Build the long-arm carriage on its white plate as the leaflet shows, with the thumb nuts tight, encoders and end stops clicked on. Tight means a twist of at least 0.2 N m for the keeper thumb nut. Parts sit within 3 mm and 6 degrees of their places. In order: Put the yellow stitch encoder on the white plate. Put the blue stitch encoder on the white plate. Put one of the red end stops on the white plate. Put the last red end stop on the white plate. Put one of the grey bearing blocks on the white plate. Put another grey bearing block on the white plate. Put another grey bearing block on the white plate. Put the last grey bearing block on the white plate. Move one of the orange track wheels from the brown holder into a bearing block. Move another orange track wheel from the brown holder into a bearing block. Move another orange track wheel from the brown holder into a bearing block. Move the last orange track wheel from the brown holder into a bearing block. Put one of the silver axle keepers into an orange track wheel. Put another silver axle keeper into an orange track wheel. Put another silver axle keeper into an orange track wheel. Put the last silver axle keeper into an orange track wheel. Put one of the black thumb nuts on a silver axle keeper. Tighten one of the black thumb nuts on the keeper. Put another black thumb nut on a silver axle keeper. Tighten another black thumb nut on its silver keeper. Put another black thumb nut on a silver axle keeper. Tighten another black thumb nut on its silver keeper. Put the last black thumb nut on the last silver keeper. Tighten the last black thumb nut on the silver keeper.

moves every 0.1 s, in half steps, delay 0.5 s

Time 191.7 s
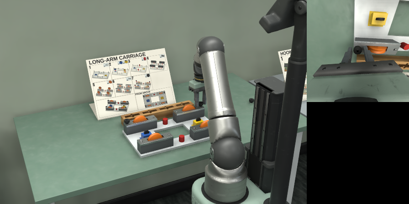C526 R551718684500600500421500439035e550620603

R500500500500400500500
R500500500500400500500
R500500500500398500500
R500500500500406500500
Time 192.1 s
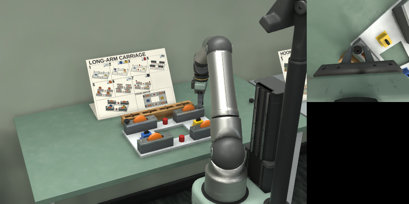C526 R551718684500600500487500401035e557620603

R500500500500444500500
R500500500499482502500
hold
hold
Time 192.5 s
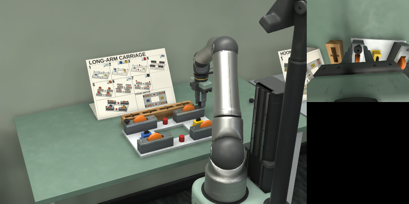C526 R551718684500600500561499421035e562621604

R500500500500500500465
hold
hold
hold
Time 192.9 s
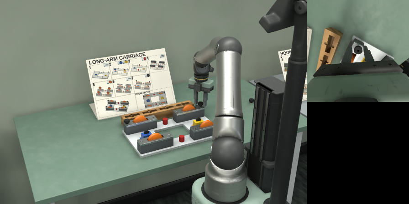C526 R551718684500600499585500447035e566621604

R497500501500508500500
R497502501500544500500
R497502501500582500500e483496500
R497502501500598500500
R499502502500602500500
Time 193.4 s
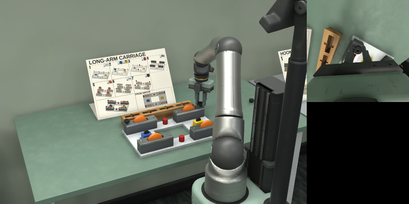C526 R551718684500600499585500447025e566621604

R499502502500602500500
R499502502500602500500
R499502502500604500500
R499502502500604500500
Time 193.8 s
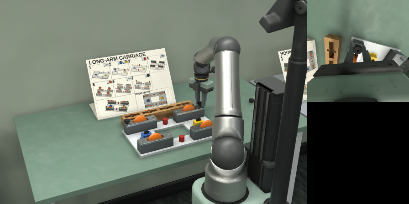C526 R551718684500600499563500422025e564621604

R500502500500602500500
R500502500500602500500
R500502500498602499500e477504499
R500502500498602499500
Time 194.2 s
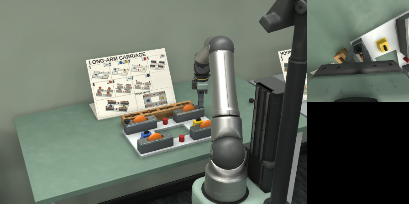C526 R551718684499600500490500400025e558620603

R500502500500602500500
R500502500500600500500
R500502500500600500500
R500502500500602500500
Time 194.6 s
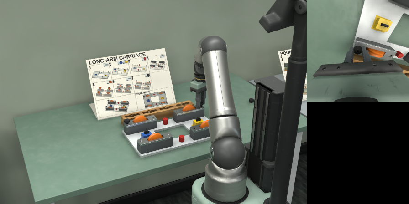C526 R551718684499600500422500437025e551620603

R498502499500602500500
R498502499500600500500
R498502499500600500500
R498502499500600500500
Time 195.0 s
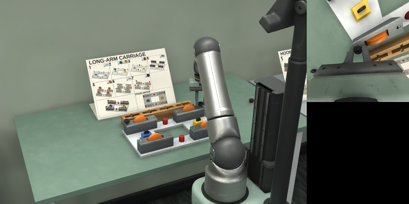C526 R551718684500600500401499511025e545621603

R498502499500600500500
R498502499500602500500e476510501
R498502499500602500500
R498502499500600500500
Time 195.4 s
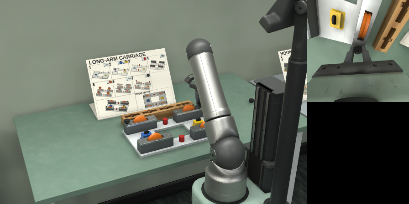C526 R551718684500600501437499578025e538622603

R498502499500600500500
R498502499500600500500
R498502499500602500500
R498502499500594500500
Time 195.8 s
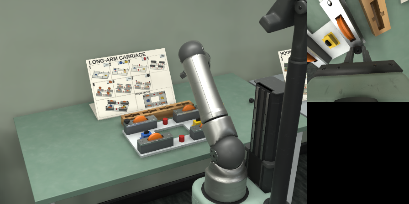C526 R551718684500600500511499599025e532625603

R498500499500556500500
R498500499500518500500
hold
R498500499500500500500
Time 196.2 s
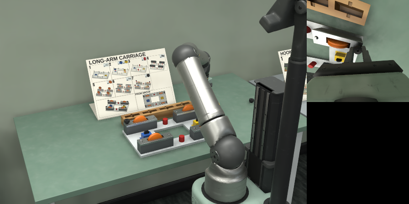C526 R551718684500600500578500563025e525628603

hold
R498500499500498500514
R498500499500498500510
hold
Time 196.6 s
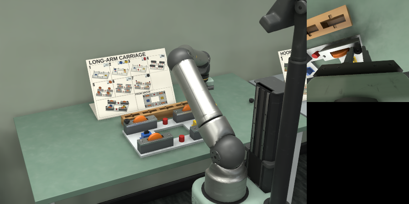C526 R551718684500600500598500522025e522631603

hold
R502500501500492500500
R500502500500456500500
R500500500500418500500
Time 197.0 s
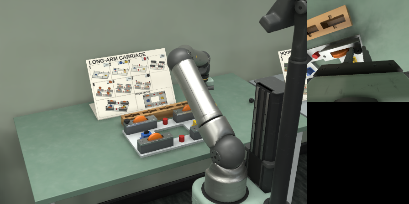C526 R551718684500600500598500522039e522631603

R502500501500402500500
R502500501500400500500
R500500500500400500500
R500498500500398500500
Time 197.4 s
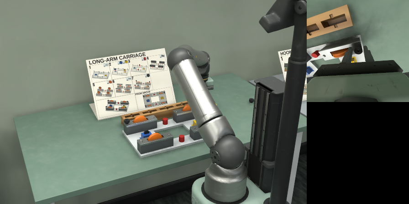C526 R551718684500600500596500529035e522630603

R500500500500398500500
R500500500500400500500
R501500498500400500500
R500500500500400500500
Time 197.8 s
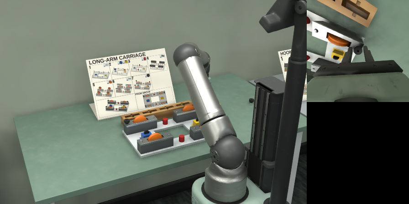C526 R551719684500600500550499586035e527627603

R501500503500400500500
R500500500500398500500
R500500500500398500500
R500500500500400500500e536494501
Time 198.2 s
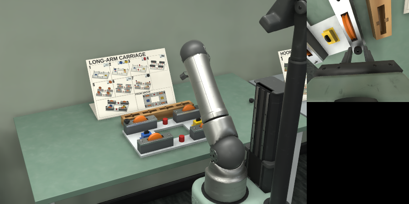C526 R551719684500600501474499597035e534624603

R499500502500400500500
R500498500500400500500
R500500500500400500500
R500500500500398500500
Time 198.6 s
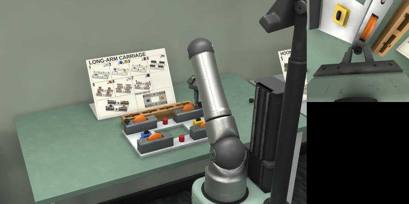C526 R551719684500600501413499550035e540621602

R500500500500398500500
R500500500500400500500
R500500500500400500500
R500500500500400500500
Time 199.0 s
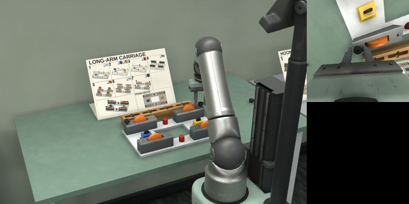C526 R551718684499600500403500474035e547620603

R500500500500400500500
R500500500500400500500
R500500500500398500500e533502502
R500500500500398500500
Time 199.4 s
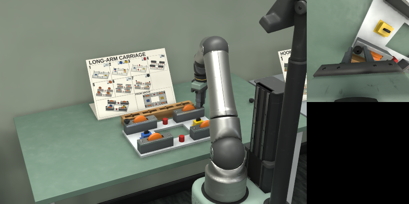C526 R551718684499600500450499413035e553620603

R500500500500400500500
R498500499500408500500
R500500500500444500500
R500500500500480500500
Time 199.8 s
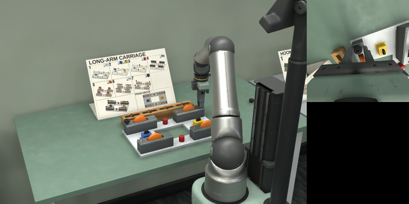C526 R551718684500600499526499403035e559620604

hold
hold
hold
hold
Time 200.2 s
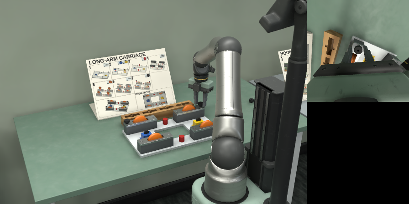C526 R551718684501600499583499444035e565621604

R500500500500502500465
hold
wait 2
R497500501502522501500
R497500501502564501500
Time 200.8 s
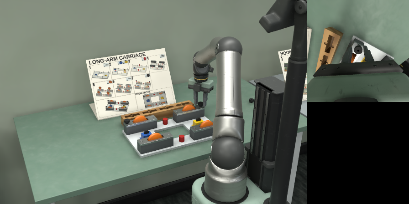C526 R551718684501600499585499447035e566621604

R497500501500592500500
R499500502500600500500
R499500502500602500500
R499500502500602500500
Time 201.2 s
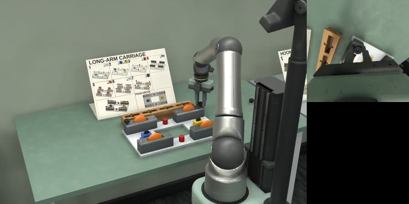C526 R551718684501600499584499446025e566621604

R499500502500600500500
R499500502500602500500e479498498
R500500500500602500500
R500500500500600500500
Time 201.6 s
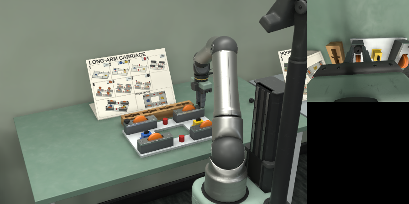C526 R551718684500600499538499407025e561620604

R500500500500600500500
R500502500500602500500
R500502500501602498500
R500500500500600500500
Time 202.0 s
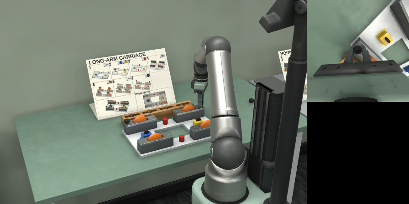C526 R551718684499600499461499408025e555620603

R500500500500600500500
R501500498500600500500
R499500497500600500500
R499502497500602500500
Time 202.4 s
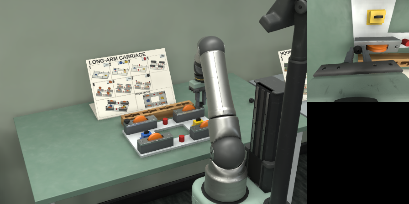C526 R551718684499600500407499463025e549620603

R499500497500602500500e477508499
R499500497500600500500
R498500499500600500500
R498500499500600500500
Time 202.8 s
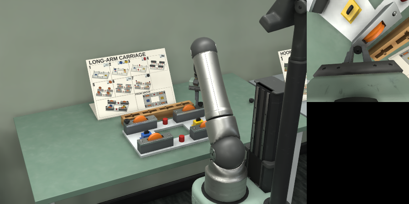C526 R551719684500600501408499539025e542621603

R498500499500602500500
R498502499500602500500
R498500499500600500500
R498500499500600500500
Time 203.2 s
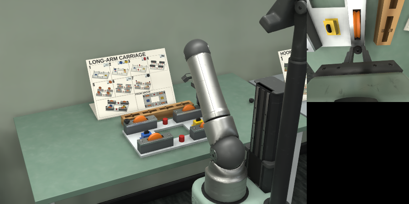C526 R551719684500600501463499593025e536623602

R498500499500600500500
R497500501500600500500
R497500501500578500500
R497500501500536500500
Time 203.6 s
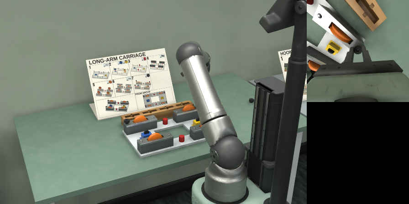C526 R551719684501600500540499592025e529626603

hold
hold
R497500501500500500515
R497500501500498500510
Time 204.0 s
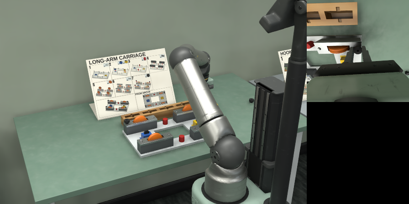C526 R551719684501600500593500537025e523630603

R500502500500498500500
hold
R501500498500492500500
R501500498500456500500
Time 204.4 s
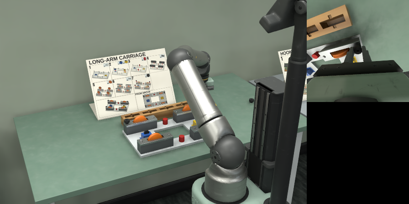C526 R551719684501600500598500522025e521631604

R502500501500418500500
R502500501500402500500
R500500500500400500500
R501500498500400500500
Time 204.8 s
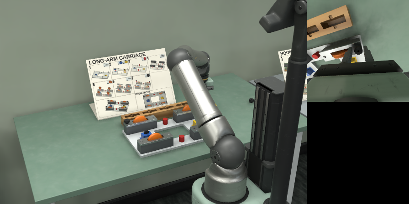C526 R551719684500600500598500522035e521631604

R502500501500398500500
R500498500500398500500
R500500500500400500500
R500500500500400500500
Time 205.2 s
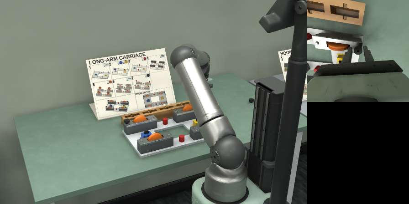C526 R551719684501600500573499568035e525628603

R500500500500400500500e536488501
R500498500500398500500
R500500500500398500500
R499500502500400500500
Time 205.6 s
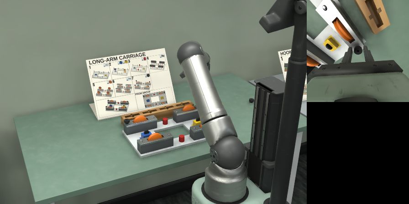C526 R551719684501600501503499600035e532624603

R499500502500400500500
R500500500498400499500
R500500500498400499500
R500500500500400500500
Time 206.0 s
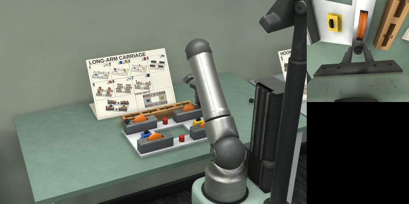C526 R551719684500600501431499573035e539622602

R500500500500400500500
R500500500500398500500
R500500500500398500500
R500500500500400500500e535500503
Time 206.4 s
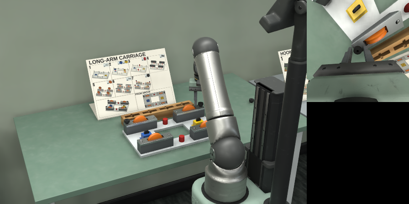C526 R551719684500600500400500503035e545621603

R500500500500400500500
R500500500500400500500
R498500499500400500500
R500500500500400500500
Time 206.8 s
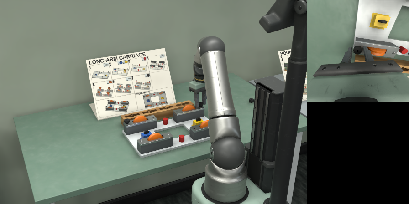C526 R551719684500600500427500431035e551620603

R500500500500400500500
R500500500500398500500
R500500500500406500500
R500500500500444500500
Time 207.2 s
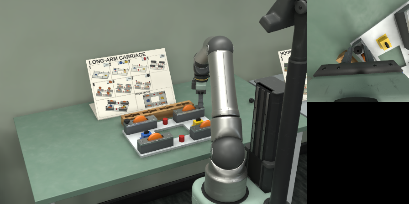C526 R551719684500600500497500400035e558620604

R500500500500482500500
hold
hold
R500500500500500500465
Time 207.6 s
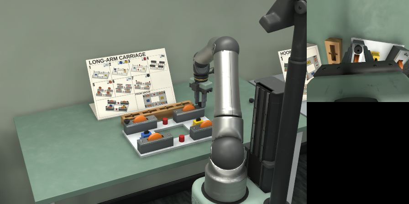C526 R551719684500600500569500427035e564621604

hold
hold
hold
hold
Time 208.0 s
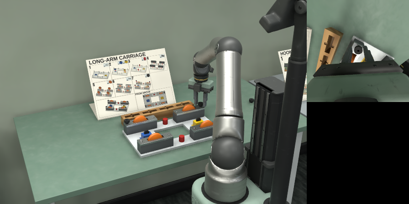C526 R551719684500600500585500447035e566621604

hold
R497500501499544502500
R497500501499588502500
R497500501500600500500
R497500501500602500500
R499500502500602500500
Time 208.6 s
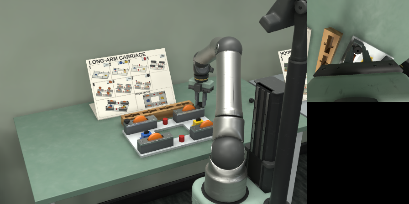C526 R551719684501600500585499447025e566621604

R499500502500602500500e478498500
R499500502500602500500
R499500502500602500500
R499500502500600500500
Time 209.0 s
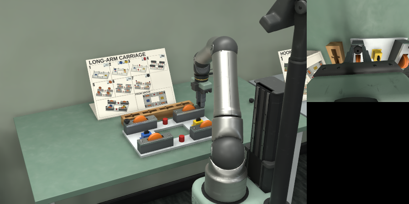C526 R551719684500600499538499407025e562621604

R500500500500600500500
R500502500500602500500
R500502500500602500500
R500500500500600500500
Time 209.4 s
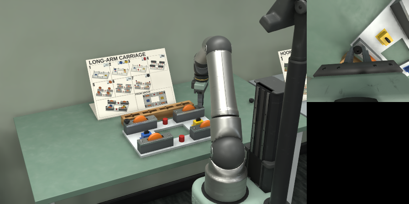C526 R551719684499600500461499408025e556620603

R500500500498600499500
R500500500498602499500
R500500500500602500500e477506499
R500502500500600500500
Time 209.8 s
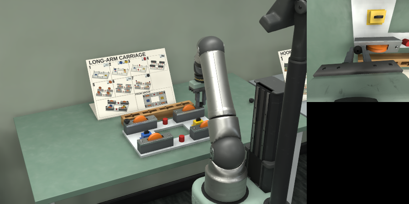C526 R551719684499600500407499463025e550620603

R498502499500600500500
R498500499500600500500
R498500499500600500500
R498500499500602500500
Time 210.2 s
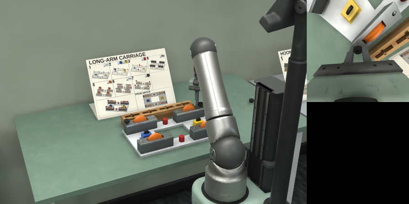C526 R551719684500600500408499540025e543621603

R498500499500602500500
R498500499500600500500
R498500499500600500500
R498500499498602499500
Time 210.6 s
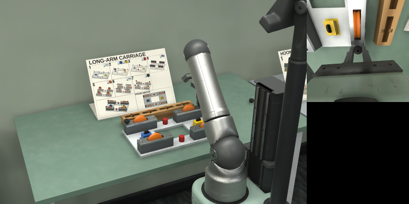C526 R551719684500600501462499593025e537623603

R498500499498602499500
R498500499500602500500
R498500499500596500500
R498502499500560500500
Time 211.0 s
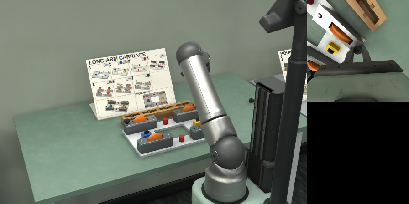C526 R551719684500600501539499592025e530626603

R498502499
R499502497500502500500
hold
R499502497500506500500
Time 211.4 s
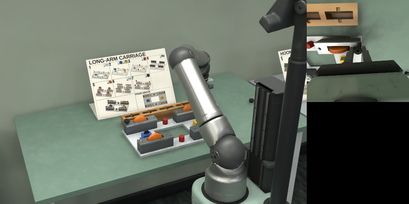C526 R551719684500600500592500539026e523630603

R499502497500536500500
R499502497500562500500
R498502499498546499500
R498502499497518501500
